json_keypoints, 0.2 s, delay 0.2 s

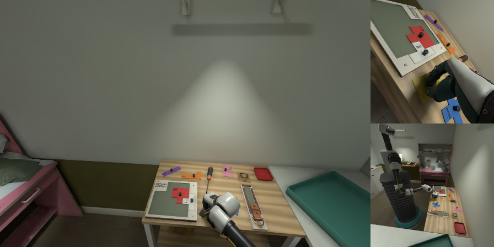R 389 -381 25, -1 0 -100, 98 -17 -1, 15, tips 16 31 124, 24 60 126, 6 61 125, -10 40 66, -21 40 59. Base. Head -31 29. Camera 68 -52 777, 75 -45 -48, -52 -86 0
{"arm": {"points": [389.5, -381.5, 144.6, 371.7, -378.3, 24.7, 406.0, -384.3, 24.5], "thumb": [15.6, 31.2, 124.4], "index": [24.2, 60.4, 125.7], "middle": [6.4, 61.5, 125.4], "ring": [-9.7, 40.1, 65.9], "little": [-21.3, 39.5, 59.4]}, "base": [0.0, 0.0, 0.000], "head": [-0.542, 0.499]}

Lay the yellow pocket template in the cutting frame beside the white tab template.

{"arm": {"points": [389.5, -381.9, 142.1, 379.0, -380.0, 22.1, 398.7, -383.5, 22.0], "thumb": [14.9, 34.6, 123.6], "index": [23.2, 55.0, 125.0], "middle": [6.4, 57.7, 124.6], "ring": [-9.8, 40.5, 65.7], "little": [-21.1, 39.5, 59.5]}, "base": [-0.2, 0.0, 0.000]}
